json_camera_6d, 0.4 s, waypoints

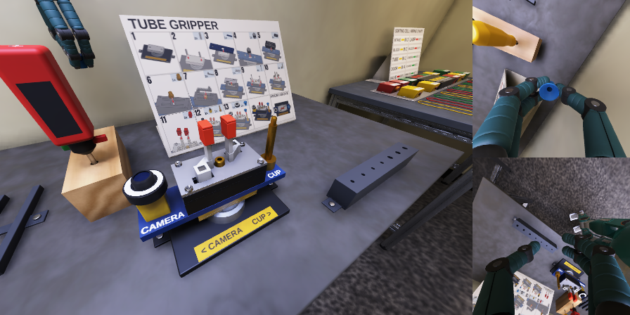R 329 -113 84, 0 79 61, -31 58 -75, 34, tips 0 -26 145, 12 25 147, -12 25 147. L -321 -201 325, 1 80 61, -82 -34 46, 6, tips 0 13 145, 12 -10 146, -12 -10 146. Base. Head 0 38. Camera 236, 0 -79 -61
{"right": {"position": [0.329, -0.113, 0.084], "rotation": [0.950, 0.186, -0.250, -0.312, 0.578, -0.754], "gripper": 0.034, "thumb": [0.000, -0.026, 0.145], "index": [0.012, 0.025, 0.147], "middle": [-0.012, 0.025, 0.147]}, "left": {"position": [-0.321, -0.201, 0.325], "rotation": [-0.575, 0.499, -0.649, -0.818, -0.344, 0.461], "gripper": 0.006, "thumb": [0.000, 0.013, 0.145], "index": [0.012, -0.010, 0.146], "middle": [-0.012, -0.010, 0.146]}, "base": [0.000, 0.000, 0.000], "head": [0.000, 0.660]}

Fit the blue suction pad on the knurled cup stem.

{"right": {"position": [0.329, -0.114, 0.083], "rotation": [0.950, 0.187, -0.249, -0.312, 0.578, -0.754], "gripper": 0.034, "thumb": [0.000, -0.026, 0.146], "index": [0.012, 0.025, 0.147], "middle": [-0.012, 0.024, 0.147]}, "left": {"position": [-0.214, -0.224, 0.276], "rotation": [-0.906, 0.248, -0.344, -0.424, -0.539, 0.728], "gripper": 0.000, "thumb": [0.000, 0.007, 0.143], "index": [0.012, -0.006, 0.144], "middle": [-0.012, -0.006, 0.144]}, "base": [0.000, 0.000, 0.000], "head": [0.002, 0.660]}
